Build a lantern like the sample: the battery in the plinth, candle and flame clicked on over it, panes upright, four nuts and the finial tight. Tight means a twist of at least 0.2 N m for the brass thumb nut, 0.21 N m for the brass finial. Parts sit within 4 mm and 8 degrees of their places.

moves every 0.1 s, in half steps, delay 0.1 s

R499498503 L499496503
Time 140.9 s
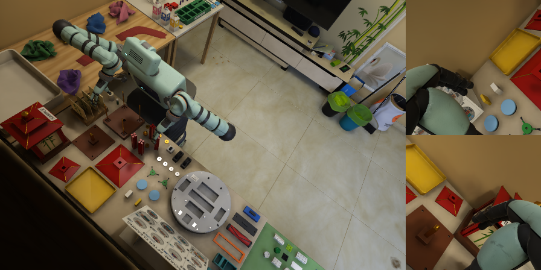C558 R429760437500600500439500421081t513490603i520589604m505589605e381715497 L505751390500600499560501580080t513510603i518411604m503410605e585742399

hold
Ri501500500
Rm501500500
Ri502500500m502500500
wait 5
R500492504 L502494503
R500484504e503486505 L503484505e502486503
R503474505498500501500e506472510 L503474508498500501500e505470508
R504464507e509462513 L503464508e510456515
R502458506e509458513 L504458507e508448516
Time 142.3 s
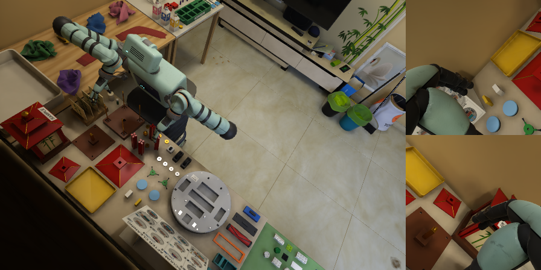C558 R430754437500600499439499420081t513490603i520589604m505589605e383709500 L506746390499600499560502580080t513510603i518411604m503410605e586736401

R499450503e511452517 L502450506e509440518
R499448503e511452517 L499446503e507436519
R499452503e510456515 L499450503e507440519
R498460501e508460512 L499458503498500501500e509446518
R499462503498500501500e506460510 L499462503e508448516
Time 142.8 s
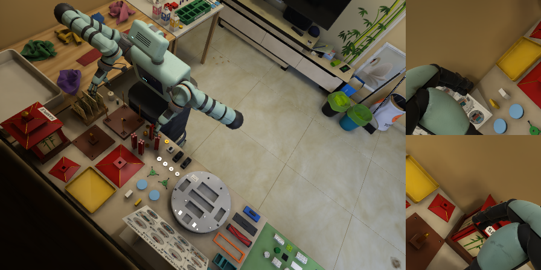C558 R430741438500600500439500420081t513490603i520589604m505589605e386695504 L506733391499600499561502580080t513510603i518411604m503410605e589720406

R499458503e508458512 L501458502e508444516
R499458503e508458512 L501456502e507442519
R499460503e508458509 L499458503e507442519
R499460503e508460509 L500458504e506442517
R499460503e508460509 L499458503e506442517
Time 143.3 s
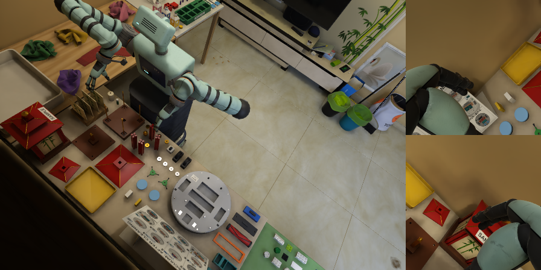C558 R430730438499600499439499421081t513490603i520589604m505589605e389683507 L506721391499600498561502579080t513510603i518411604m503410605e591704411

R499458503e508460509 L499458503e505440518
R499460503e507460507 L499460503e505442518
R499460503e507460507 L499458503e505440518
R499458503e507458507 L499458503e503438519
R499458503e507458507 L499458503e503438519
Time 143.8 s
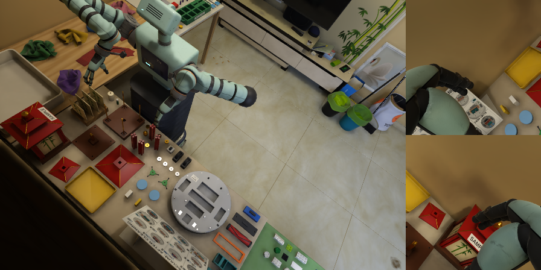C558 R430719437499600499439499420081t513490603i520589604m505589605e391671510 L506710390499600498561502579080t513510603i518411604m503410605e592687417

R498456501e507458507 L499456503e501438521
R498458501e506460506 L499458503e500440519
R499462503502500499500e506460506 L498460501500498500500e500440519
R499462503e506462506 L500460500e499440517
R498462501e505462504 L501460502500500500500e500442519
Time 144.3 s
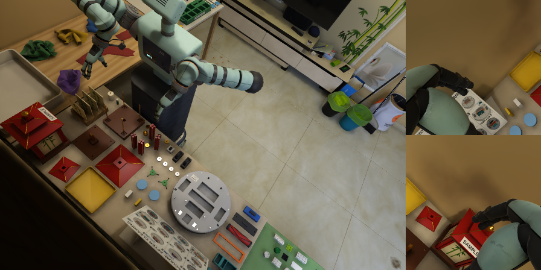C558 R430709437500600500439500420081t513490603i520589604m505589605e393662511 L506701390500600499560501580080t513510603i518411604m503410605e592674421

R498462501e505460504 L499460503e499440520
R499464503e503462505 L499464503e497440518
R499472503e501464502 L499472503e498444515
R499482503e500476500 L499482503e497458514
Re500492500 L498490501e496476512
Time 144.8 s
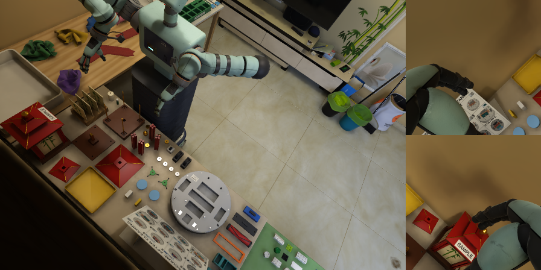C558 R430701437500600500439500420081t513490603i520589604m505589605e394650512 L506692390499600499560501580080t513510603i518411604m503410605e592655427

L498496501
R498496501
R499494503499500498500
hold
hold
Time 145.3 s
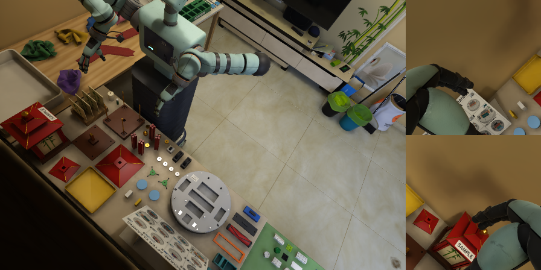C558 R429701437500600500439500420081t513490603i520589604m505589605e394651512 L505692390499600499561501580080t513510603i518411604m503410605e592654428

B500506500
B500516500
B500528500
B500539500
B500549500
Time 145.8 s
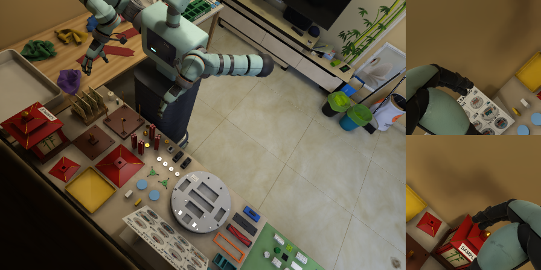C558 R437701431501600499439500420081t513490603i520589604m505589605e403650505 L513692384500600498561501580080t513510603i518411604m503410605e601655420

B500556501
L509498499 B500560501
B500562500
B500562500
B500558501
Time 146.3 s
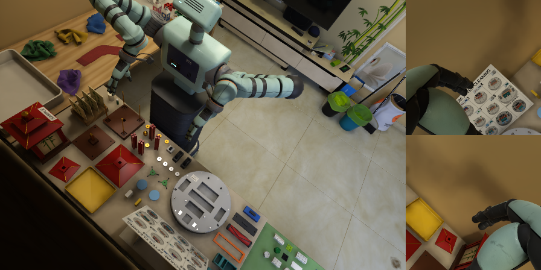C558 R465701409500600500440500420081t513490603i520589604m505589605e430651485 L542692362499600499560501580080t513510603i518411604m503410605e628655401

B500552501
B500545500
B500535500
B500524500
B500512500
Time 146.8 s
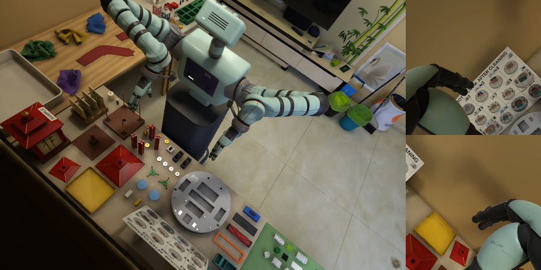C558 R484701395500600500440500420081t513490603i520589604m505589605e447651472 L561692348499600499560501580080t513510603i518411604m503410605e645654388

hold
hold
hold
hold
hold
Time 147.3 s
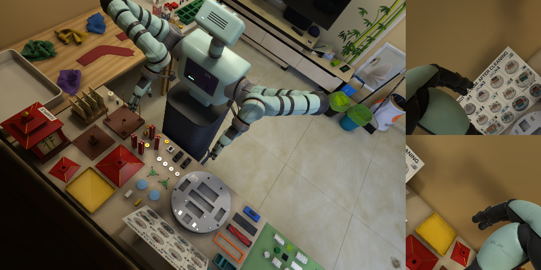C558 R483701396501600500440500420081t513490603i520589604m505589605e448651471 L559692349500600499560501580080t513510603i518411604m503410605e646655387

hold
hold
hold
hold
hold
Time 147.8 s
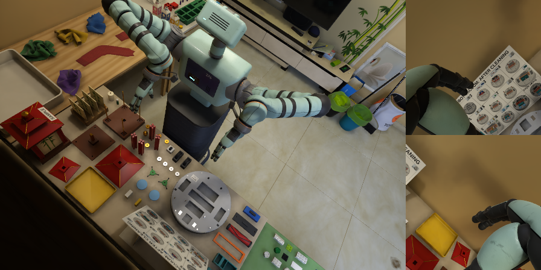C558 R484701396500600500440500420081t513490603i520589604m505589605e448651471 L560692349499600499560501580080t513510603i518411604m503410605e646654387

R504500502500502496500
R513502501499504491500
R523504502498506482500e500500500
R531506504498510471500e499500503
R539508506499516461500e497504502
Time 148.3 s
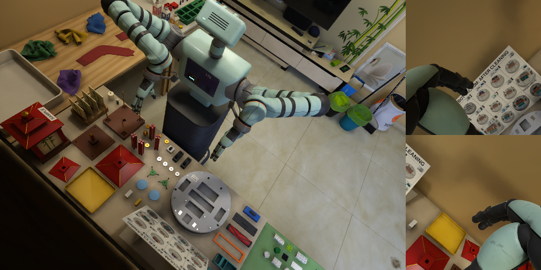C558 R487702395511599499437506423081t513490603i520589604m505589605e448651471 L560692348499600499560501580080t513510603i518411604m503410605e646655387

R546508506500522452500e496506500
R556504507503528441500e493508500
R565498506505534433500e491510501
R571488504508542424500e492510503
R575478502516550414500e492512503
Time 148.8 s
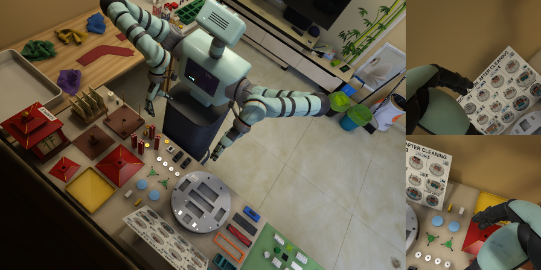C558 R507702396565575489433550445081t513490603i520589604m505589605e446653471 L560692349499600499560501580080t513510603i518411604m503410605e646655387

R573464499523558407500e490512504
R568452495531564400500e489514502
R558442487539570394500e488514503
R544432479552574388500e489516502
R525428472562576382500e488518503
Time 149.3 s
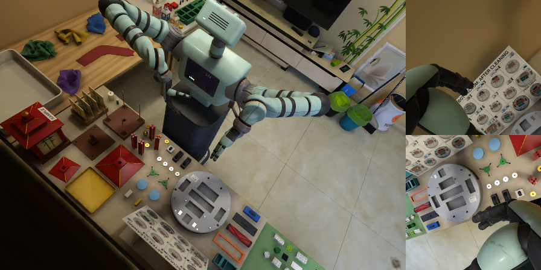C558 R525687391585506448495600503081t513490603i520589604m505589605e444655471 L560692349499600499560501580080t513510603i518411604m503410605e646655387

R505430463570578379500
R485436458578578377500
R465444453582576369500
R453450449580576366500
R443458448572572371500
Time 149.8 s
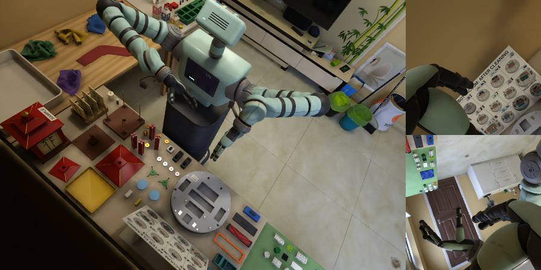C558 R518671376518501402596520518081t513490603i520589604m505589605e442659472 L560692349499600499560501580080t513510603i518411604m503410605e646655387

R437472453562572377500
R432492460555574386500
R431512473555572396500e496518483
R433532488553572404500e496518483
R438550507550570416500e499512487
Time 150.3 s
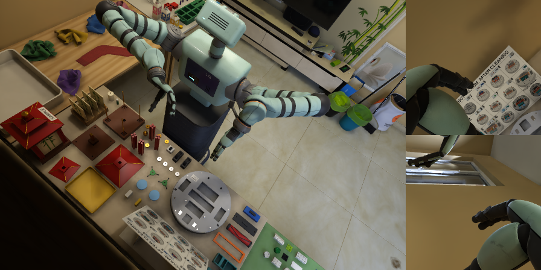C558 R498674367483559421553438442081t513490603i520589604m505589605e441662468 L560692349499600499560501580080t513510603i518411604m503410605e646655387

R449558523551568427500e500510486
R459560536549566440500e501510483
R468558547547560451500e503506486
R474554552543554460500e502504489
R481546555540550470500e502504489
